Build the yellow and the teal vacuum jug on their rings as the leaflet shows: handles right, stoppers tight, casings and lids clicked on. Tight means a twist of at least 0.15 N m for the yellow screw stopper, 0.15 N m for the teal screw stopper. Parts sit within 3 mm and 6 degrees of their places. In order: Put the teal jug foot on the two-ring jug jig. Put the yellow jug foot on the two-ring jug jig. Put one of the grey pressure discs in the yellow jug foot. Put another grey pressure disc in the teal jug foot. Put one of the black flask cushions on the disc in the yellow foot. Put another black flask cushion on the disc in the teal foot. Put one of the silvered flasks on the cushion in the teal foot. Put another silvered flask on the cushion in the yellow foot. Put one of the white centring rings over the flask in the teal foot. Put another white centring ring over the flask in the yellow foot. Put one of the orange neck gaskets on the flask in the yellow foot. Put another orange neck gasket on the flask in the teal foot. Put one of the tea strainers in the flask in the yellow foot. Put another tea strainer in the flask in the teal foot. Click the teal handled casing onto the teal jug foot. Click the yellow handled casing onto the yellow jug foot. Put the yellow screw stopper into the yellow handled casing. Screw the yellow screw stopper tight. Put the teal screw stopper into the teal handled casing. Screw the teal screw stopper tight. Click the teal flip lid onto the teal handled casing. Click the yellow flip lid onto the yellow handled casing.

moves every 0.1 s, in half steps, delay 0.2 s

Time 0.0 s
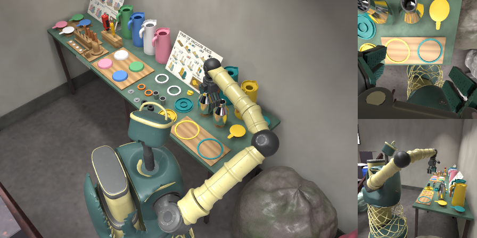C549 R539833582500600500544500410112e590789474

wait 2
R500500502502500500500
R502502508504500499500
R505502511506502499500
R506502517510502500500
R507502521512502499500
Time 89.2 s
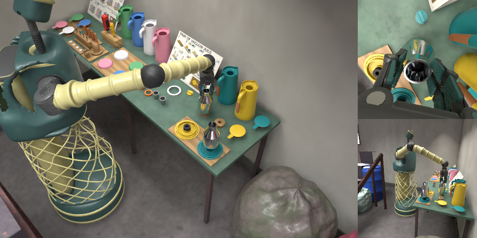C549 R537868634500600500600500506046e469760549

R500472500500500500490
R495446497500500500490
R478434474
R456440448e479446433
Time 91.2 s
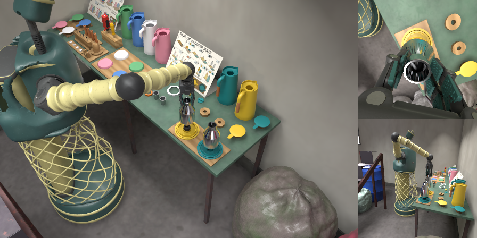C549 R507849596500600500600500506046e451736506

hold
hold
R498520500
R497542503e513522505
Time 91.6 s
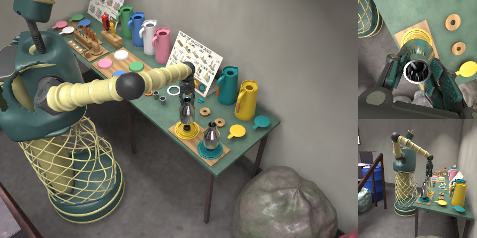C549 R508849596500600500600500506046e451736506

R498546502
R500534500
R498526500
R496520501
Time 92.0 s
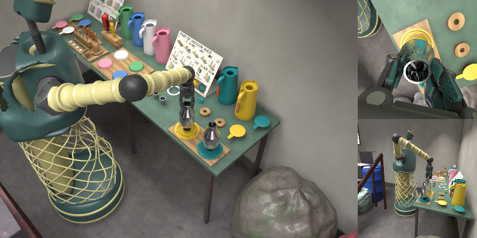C549 R508858596500600500600500506046e453739507

R498510500
hold
hold
R500504500500500500540
R500504500500500500540
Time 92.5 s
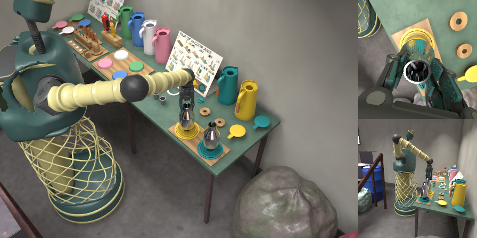C549 R507861596500600500600500506046e454741508

R500502500500500500540
R500498500500500500540
R498498500500500500523
R500500500
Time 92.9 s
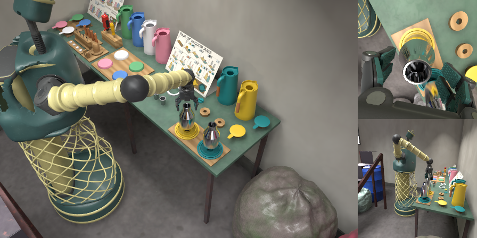C549 R507862596500600500600500506092e455741508

hold
R500500500
R498484500
R498458500e490484490
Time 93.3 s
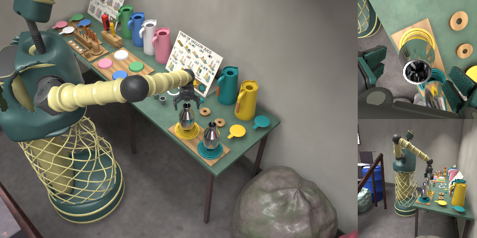C549 R507862596500600500600500506112e455741508

R496446517500502500500e490480502
R489456545500506500500e498478527
R484486569498508500500e512488553
R481524582498508500500
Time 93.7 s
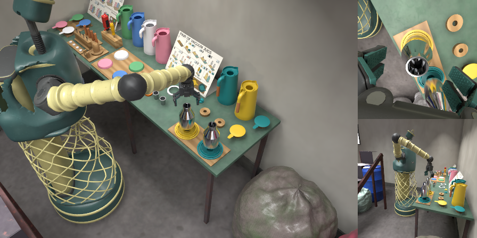C549 R506853599500600501600500505112e453738508

R478550587500508500500
R478554587502506500500e530522581
R478556589502506500500e528528582
R479556591502508500500e525530587
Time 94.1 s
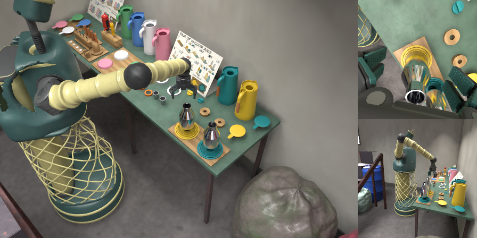C549 R502859616500600499600500498112e457737523

R479556591500506500500e522530589
R479556591502506500500e519532588
R476558589502506500500e517536586
R478556587502506500500e513538587
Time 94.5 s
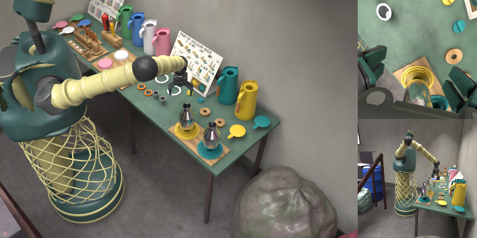C549 R498871636499600499600501493112e463744542

R478556587502508500500e509540588
R478556589502508500500e505542587
R478556589502506498500e503548587
R480554586500506498500
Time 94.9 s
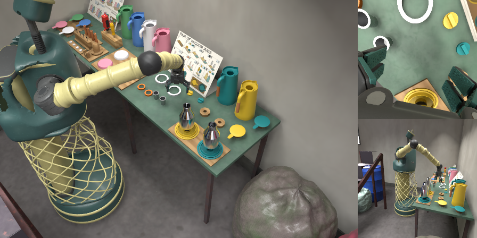C549 R493884655499600500599501487112e465752561

R478554587502506500500
R478554587502506500500e493552579
R482548576502506498500e493552569
R486536558502504498500e491538553
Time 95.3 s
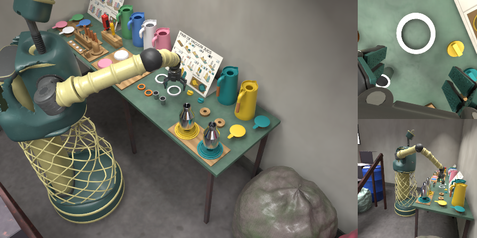C549 R488896674499600500598501483112e465763581

R492522537
R497508513502502500500
R500502502
hold
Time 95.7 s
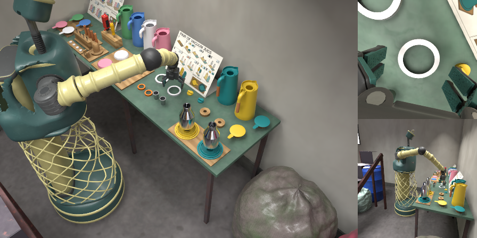C549 R485903686499600500598501480112e463772593

hold
hold
hold
R501498496
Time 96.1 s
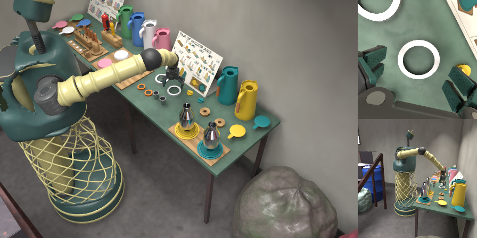C549 R485904686499600500598501479112e463772593

hold
R502500498
hold
hold
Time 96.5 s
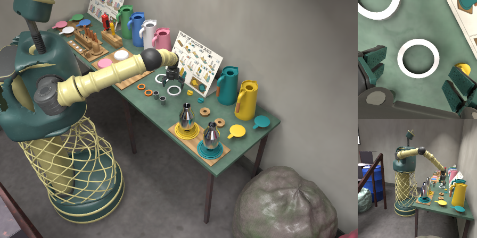C549 R486903685499600500598501479112e463772593

R500526502
R502550502
R502556502
R502544500500500498500
R498522500
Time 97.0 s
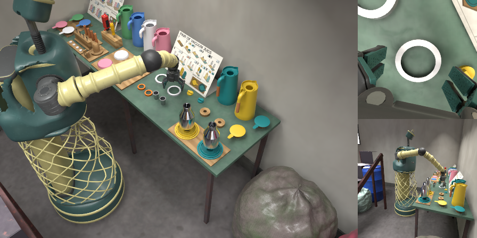C549 R486909685499600500598501479112e464776594

R497504503
hold
R500500500
R500500500500500500460
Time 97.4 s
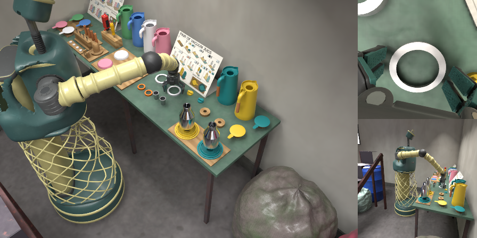C549 R486915685500600500598500479112e463780597

R500500500500500500460
R500500500500500500460
R500500498500500500490
R500496500500500500490e503502493
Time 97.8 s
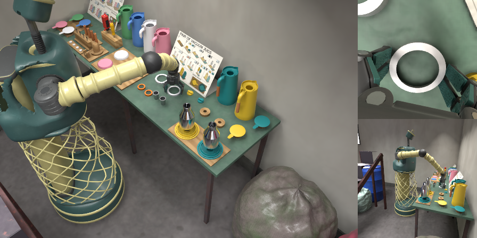C549 R486915686500600500598500479095e463780597

R500470500500500500490e502484489
R500442498e499458486
R503412495e499440476
R504400489e498432470
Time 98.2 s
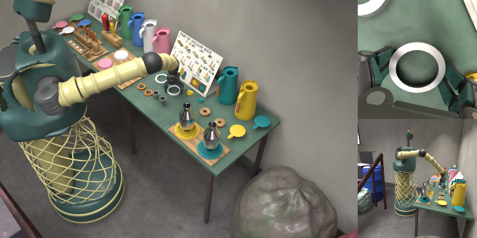C549 R486913685500600500598500479095e464778595

R511396475e499430457
R516400462e500434445
R523406448e500438436
R527416437e501446430
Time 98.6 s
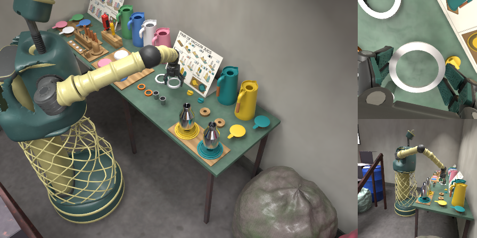C549 R487892683501600500598500479095e463763588

R533428425e501454422
R537440414e501460418
R541452407e502470416
R543460405e502478416
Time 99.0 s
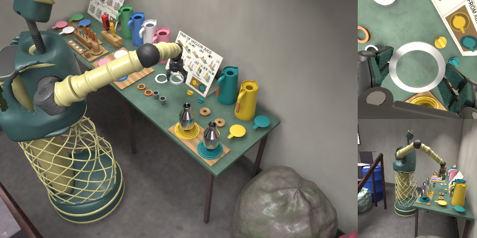C549 R493873669500600500598500480095e463750573

R544464402e498480415
R544466400e496482415
R542464401498500500500e492484418
R542464403e491486422
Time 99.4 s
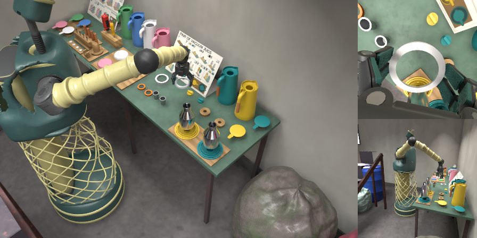C549 R503864649500600501598500480095e463744553

R543466405e489490423
R541466405e486490425
R541466405e484492428
R541464405e483492430
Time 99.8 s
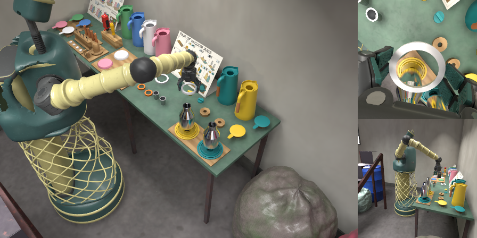C549 R512856627500600500598500480095e461741535

R541464405e481494432
R541466405e482498434
R543466405e482500438
R541466407e481500443
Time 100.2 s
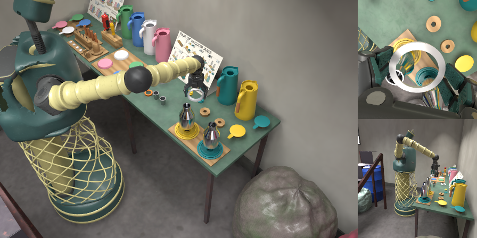C549 R521848606500600500598500480095e457739518

R541466405e480502445
R540466403e481504449
R542476401e483508452
R541494407e489516459
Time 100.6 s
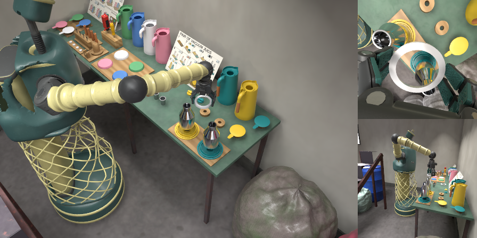C549 R531841585500600501598500480095e453740504

R534532423e499528469
R526566439e507538478
R515572464e512536491
R506558489e512526499
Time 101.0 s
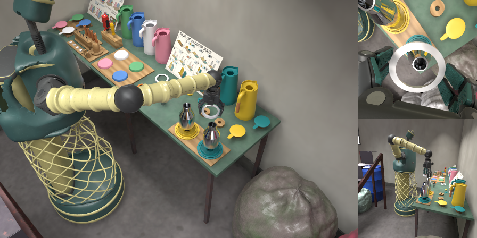C549 R540840565499600501598501480095e450744495

R500532500e507512503
Re502502502
hold
R498498502
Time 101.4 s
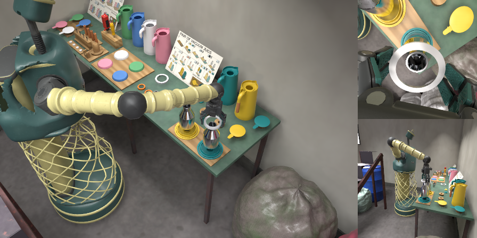C549 R542853559499600500598501480095e452750494

hold
hold
R499498504
hold
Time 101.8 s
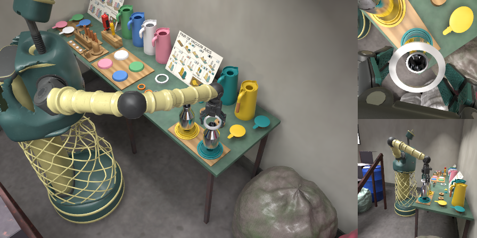C549 R542853560500600500598500480095e452749494

hold
hold
R498522502
R498548502
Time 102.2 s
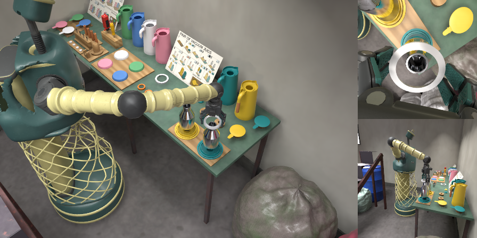C549 R542853560500600500598500480095e453749494

R500566500e515532505
R502568500e515534505
R500556498e511528504
R498538498e507518503
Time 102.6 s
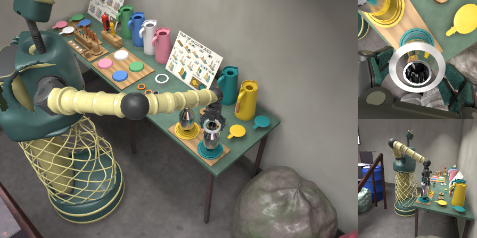C549 R542864560499600500598501480095e455753495

R498526500e507514503
R498520502e507512505
R500512502e505508503
Re503502503
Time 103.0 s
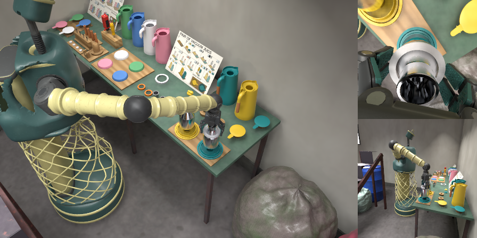C549 R542873560499600500598501480095e457758496

R498502500
hold
R500502500498500500517
hold
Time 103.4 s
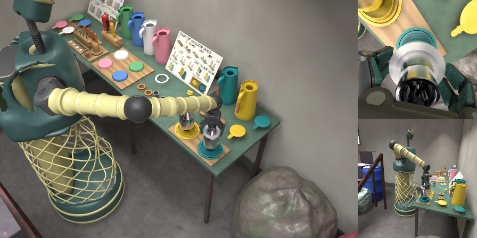C549 R542873560500600500598500480095e457759497

hold
R498500500
R498494500
R498470502
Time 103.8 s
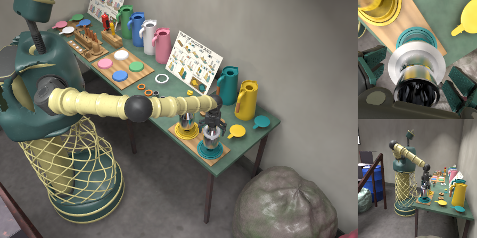C549 R542874560499600500598501479112e457759497

R499442504e487478488
R498414502
R498398502
R493394514500500500500e479452496
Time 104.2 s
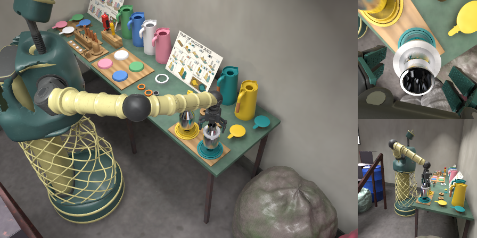C549 R542865560500600500598500480112e456756496

R484404532e482456502
R472436559e492462518
R461468582e501470533
R457502593e509482543
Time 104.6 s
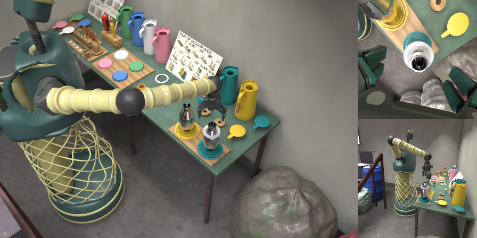C549 R540844565500600500598500480112e451746495

R455524596e514490546
R455536592e519496551
R455536592e520498553
R455536594e520502555
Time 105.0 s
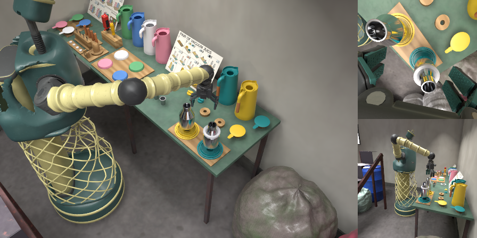C549 R530845585500600499598500480112e453741504

R455536596e520502561
R455536594e518504564
R455536594e518506566
R456534591e517506568
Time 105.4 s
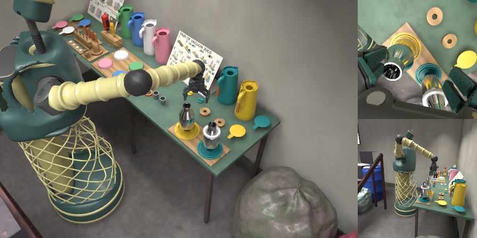C549 R520853605500600499598500479112e457741517

R455536594e515508570
R455538592e513512571
R456536591502500500500e512512573
R455534594e511512577
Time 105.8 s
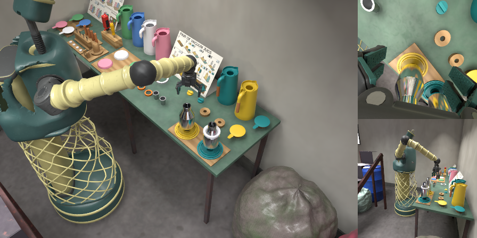C549 R510862626500600499598500479112e461742533

R455534592e509516578
R455536592e505518581
R455536592e504522583
R455536592e502524584
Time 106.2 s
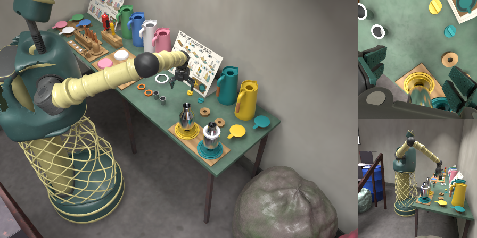C549 R500870646500600499598500479112e464745550

R456536589e497522580
R453536594e496528585
R453536594
R455536592
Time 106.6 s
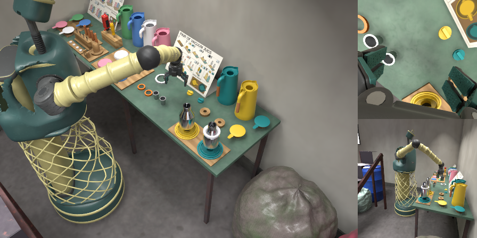C549 R490878666500600499598500479112e464750569

R456536589e486534579
R456534589e486540577
R454536590
R455536592
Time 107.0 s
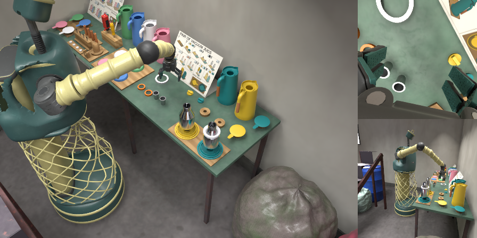C549 R480886687500600499598500479112e461758589

R455538592502500500500e474546579
R456540587e475552573
R460546578
R472548557
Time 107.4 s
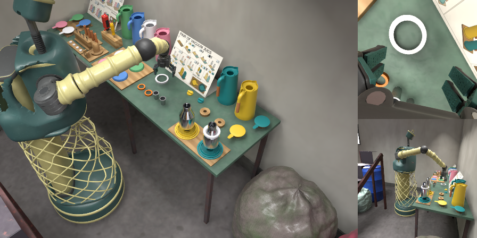C549 R470894707499600499598500479112e456767607

R484546532e493548524
R494528511e505538503
Re503512497
R502498500
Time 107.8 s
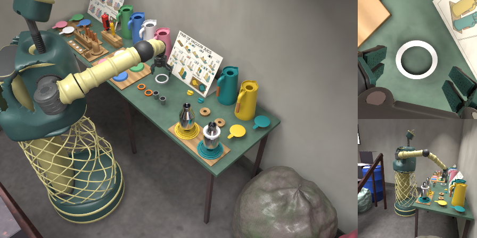C549 R464904717499600499598500479112e452779619

hold
R500504500
R501524496
R500544492e509540494
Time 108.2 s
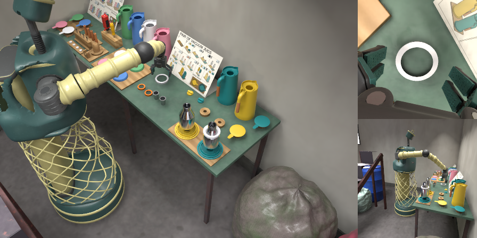C549 R464905718500600500598500479112e452780618

R497548495e513552485
R499540496e508544492
R500522498
hold
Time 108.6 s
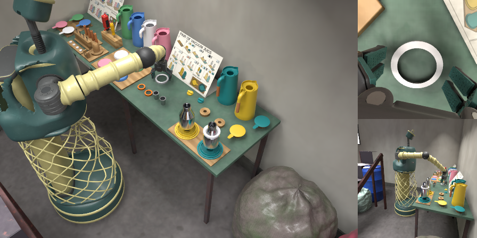C549 R464913717500600500598500479112e454788617

hold
hold
hold
hold
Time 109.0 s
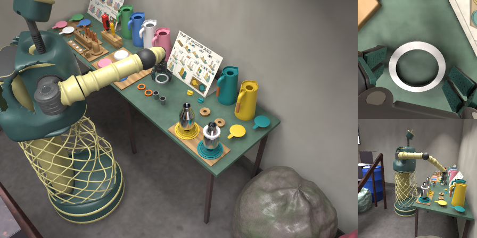C549 R464915716500600500598500479112e454790617

R498500500500500500460
R498500500500500500460
R498500500500500500460
R500500500500500500460
R500500500500500500490
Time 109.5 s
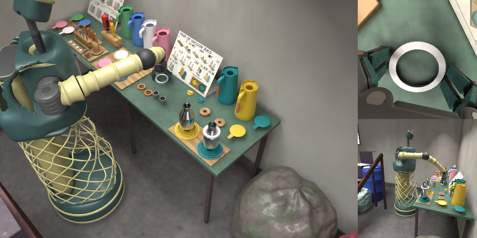C549 R464915716500600500598500479096e454790617

R500500500500500500490
R502486498500500500490
R504460491
R510440469
